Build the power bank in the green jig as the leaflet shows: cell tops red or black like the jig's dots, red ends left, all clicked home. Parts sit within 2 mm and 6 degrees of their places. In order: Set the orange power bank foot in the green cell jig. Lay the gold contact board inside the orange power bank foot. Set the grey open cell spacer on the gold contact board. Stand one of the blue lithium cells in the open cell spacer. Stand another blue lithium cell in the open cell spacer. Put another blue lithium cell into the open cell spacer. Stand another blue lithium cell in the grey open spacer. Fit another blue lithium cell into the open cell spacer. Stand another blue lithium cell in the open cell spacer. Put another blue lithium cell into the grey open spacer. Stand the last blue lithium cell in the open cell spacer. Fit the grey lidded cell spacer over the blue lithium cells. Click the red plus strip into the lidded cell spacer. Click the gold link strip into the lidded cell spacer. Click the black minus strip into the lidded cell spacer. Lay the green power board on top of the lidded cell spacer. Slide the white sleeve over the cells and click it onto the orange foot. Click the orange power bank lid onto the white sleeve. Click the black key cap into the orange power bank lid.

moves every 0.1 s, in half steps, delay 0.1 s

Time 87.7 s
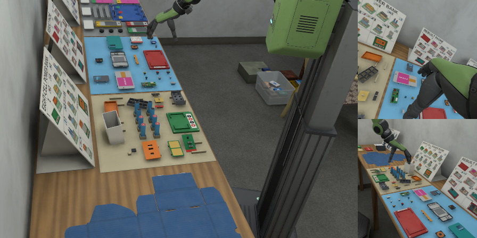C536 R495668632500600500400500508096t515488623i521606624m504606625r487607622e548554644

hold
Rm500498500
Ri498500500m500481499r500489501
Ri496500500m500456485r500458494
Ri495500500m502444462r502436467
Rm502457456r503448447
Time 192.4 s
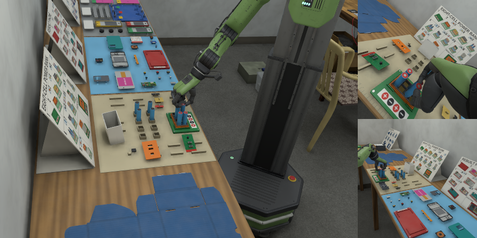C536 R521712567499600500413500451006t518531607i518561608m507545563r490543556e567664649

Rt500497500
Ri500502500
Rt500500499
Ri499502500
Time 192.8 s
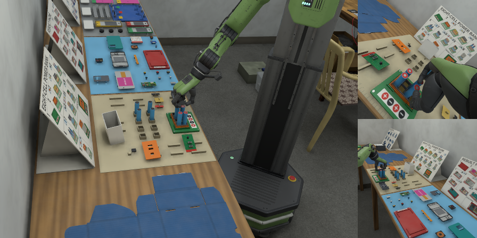C536 R521712567499600500413500451011t518528607i518564608m507545563r490543556e567664649

R500494500500502500500i499501500
R500482500500504500500
R491474502500510500500m500499503r500499503
R476474506498516501500m500499507r500499505
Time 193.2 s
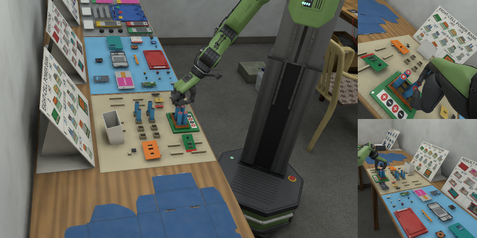C536 R521710567499600500412500453011t518529606i517565608m507545563r490543556e567664649

R460484511497522500500t500499501i500501500m500498507r500498506
R445496515497530500500m500500506r500499506
R437502516496534498500m500500505r500499505
R432506517494534499500t500499500
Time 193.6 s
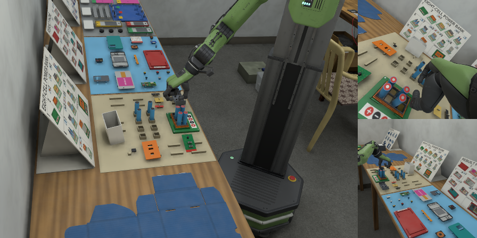C536 R511707569500600498404499471011t518528607i517566608m507543571r490541563e562662648

R435508517494534499500
R435508517494536499500
R439510517494534499500
R445510517494530499500
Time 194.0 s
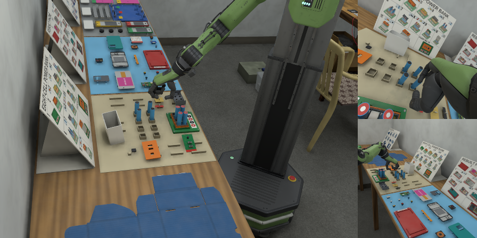C536 R497709572500600494400500497012t518528607i517566608m507543574r490540566e556659644

R454506516494524499500
R463504511496520501500
R478504507496512501500
R491500505
